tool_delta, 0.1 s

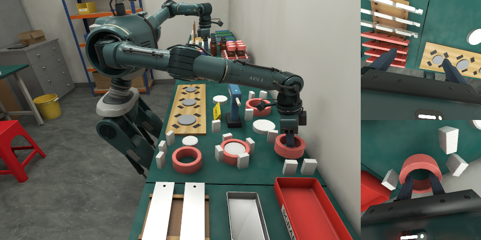R 326 457 545, 18 98 -10, 43 1 90, 39. L 124 307 1245, 1 100 -2, -10 -1 -99, 110. Base. Camera 513, -4 52 85, 100 8 0

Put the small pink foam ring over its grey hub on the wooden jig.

R503505448499500497503 L500500500 B500500500
